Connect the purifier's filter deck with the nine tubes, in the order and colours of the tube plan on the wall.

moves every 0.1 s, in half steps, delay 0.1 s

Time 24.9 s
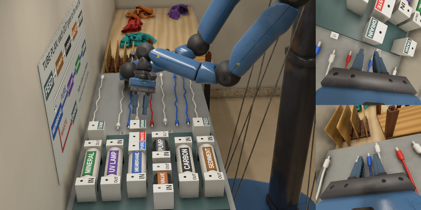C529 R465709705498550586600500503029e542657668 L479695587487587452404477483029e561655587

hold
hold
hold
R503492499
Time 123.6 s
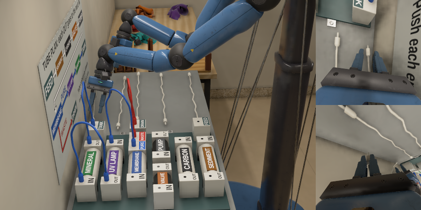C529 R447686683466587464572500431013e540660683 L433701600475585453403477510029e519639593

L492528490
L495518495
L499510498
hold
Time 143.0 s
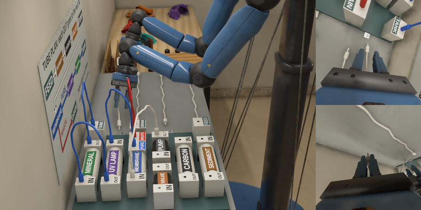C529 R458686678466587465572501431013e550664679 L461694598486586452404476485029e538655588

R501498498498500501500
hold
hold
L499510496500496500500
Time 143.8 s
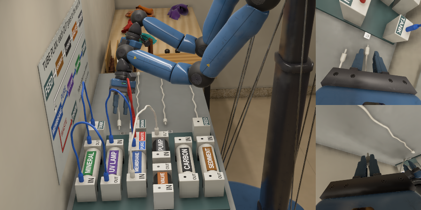C529 R458686678465586464572500431013e550664680 L460700595489587451405477481029e537655587

L497530487
L498520493
L501512496
L501506498
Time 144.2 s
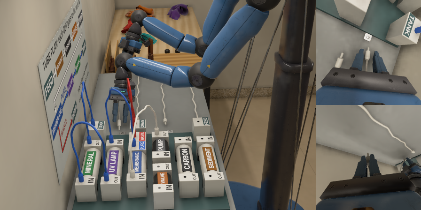C529 R458686678465586464572500431013e550664680 L459707592489587451405477481029e537655585

hold
hold
L500498500500500500471
hold
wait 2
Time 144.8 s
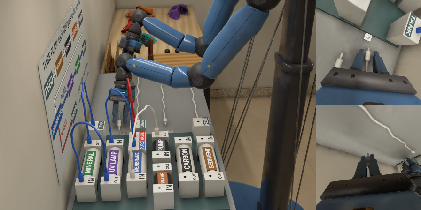C529 R458686678465586464572500431013e550664680 L459707592489587451405477481029e537655585

hold
hold
R503500497
R506498487501502498500 L500490500
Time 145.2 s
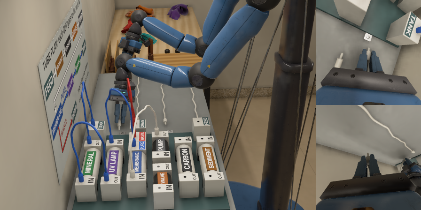C529 R458686678465586464572500431013e550664680 L459707592489587451405477481013e537655585

R507496473501502496500 L502480499502498501500
R511492451504504495500 L511466497506496502500
R517490430504508493500 L525456492512494501500
R523488417504508493500 L541454488520492503500
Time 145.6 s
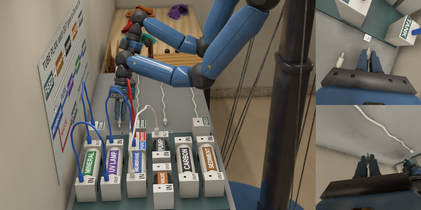C529 R459686672467588466571499429013e551664677 L460703592489588453405477479013e538656585

R524486413504508495500 L554458486525490507500
R522486413504510495500 L559466483526490511500
R522486413503512497500 L559472483527490514500
R520486412502512499500 L556474484530490512500
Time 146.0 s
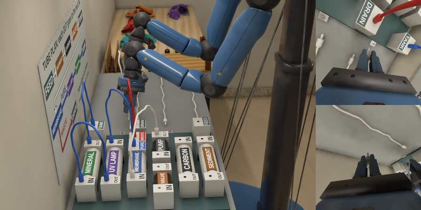C529 R464683653469591471565499424013e554665671 L471694589486594469408476468013e549662577

R520486412502512501500 L552476485530490512500
R520486412502510501500 L550478485530488510500
R520486412499510502500 L548480484531486508500
R520486412499510504500 L546480484532486505500
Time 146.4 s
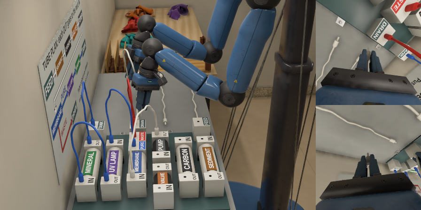C529 R469680631466591477557500418013e555665664 L484688585478597493415477453013e567667568

R520486412497510503500 L546480484532486503500
R520484412497510503500 L544480483532488503500
R520484412496508505500 L541478478532488503500
R520486410495508505500 L535476470532490505500
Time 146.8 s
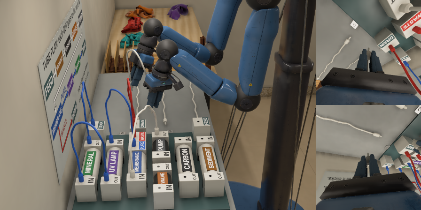C529 R473676611461590478550501414013e555665658 L494683581475596515421488440013e578669564

R520486410495508505500 L528478464529492508500
R519484416495506505500 L523480454524492511500
R518488426495504503500 L519480447519494514500
R513490444 L513484454513496512500
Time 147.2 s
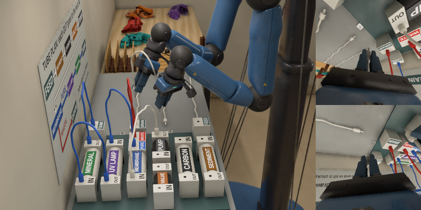C529 R477674594457588478546500411013e554663652 L500678574468589531425496434013e586668565

R510494463498502501500 L507490469507498506500
R504496485 L504496485
L501498496500500500500
hold
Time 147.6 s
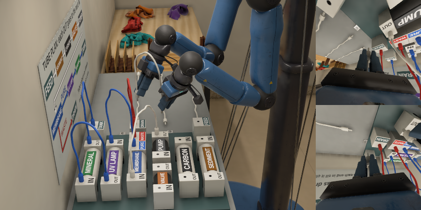C529 R480672585456587477544498410013e554662647 L502676566462585537426496432013e588668567

hold
R500500500 B500500501
B497500509
B492501525
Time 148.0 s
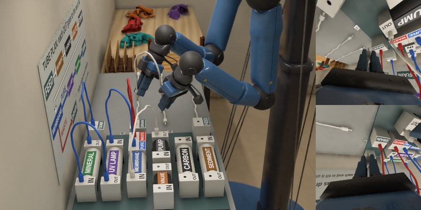C529 R480672584456587476545498411013e554662647 L502676566462585536427497432013e589668567

B486502541
B482503554
B479503561
B478503564
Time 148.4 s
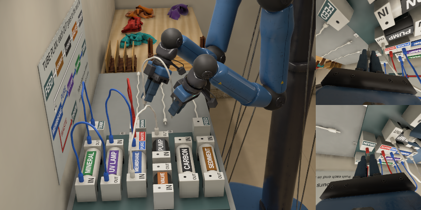C529 R489673571459587472555498416013e556662642 L513676555459585532435497424013e599668565

B480502561
B483501553
B487501541
B492501525
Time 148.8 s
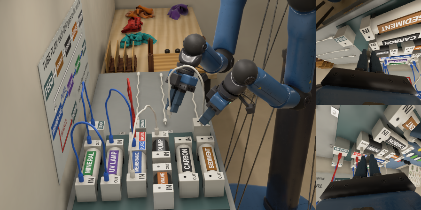C529 R510672550465587465569499428013e562662633 L537676539453585524450497413013e618668566

hold
hold
L496502499
hold
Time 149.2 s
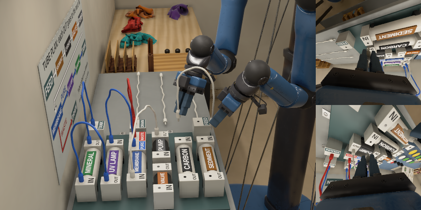C529 R515672546467587463572498431013e563662631 L542676537452585522454496411013e623668567

hold
hold
R497500493 L491500491
R489504485 L475502480
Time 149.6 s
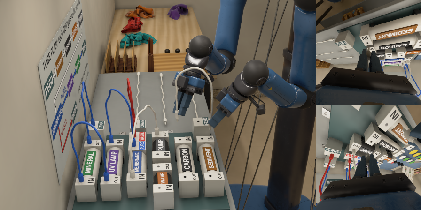C529 R515672546467587463572498431013e563662630 L542676536452585522454496411013e622668566

R480508473 L454504465501500498500
R473510462 L437504453
R470514456 L428504446501502498500
R469512454 L426506443502502497500
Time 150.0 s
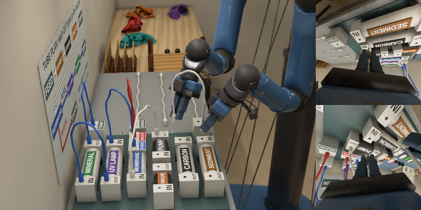C529 R510674540467587463572498431013e560659625 L530677528453585523453498412013e609668556

R470512452 L425504440
R469512454502500501500 L425504440500500497500
R471512455 L424504441500500497500
R472514456 L426506443
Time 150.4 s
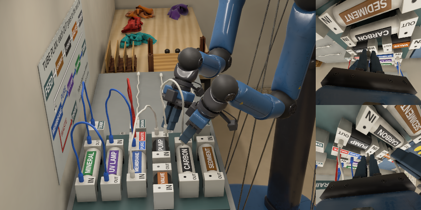C529 R503678529467587464572499431013e555653616 L513678515456586524452500412013e593664543

R475518463 L434512448500500500500
R482522473 L446518459501500498500
R490520486 L467518474
R496514495499500502500 L485516487
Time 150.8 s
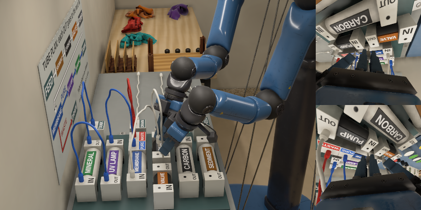C529 R498682521467587464572499431013e552649612 L499682504457587526452502412013e583658536

L495510497
hold
R502500501 L502500501
hold
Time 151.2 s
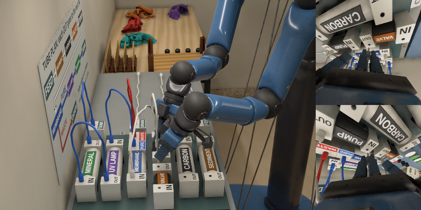C529 R498684521466587464572499431013e552650612 L498684503457587525452502412013e583658535

hold
R500504500 L500504500
R500508500 L502508501498500499500
R500514503 L502514501
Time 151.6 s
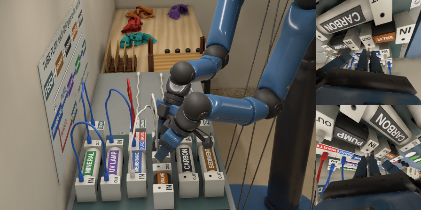C529 R498684521466587464572499431012e553650612 L498684503457587525452502412013e583658535

R500518503500498500500 L500518500497500500500
R500520500 L500520500
R500520500 L502520501
R502518501 L503516500
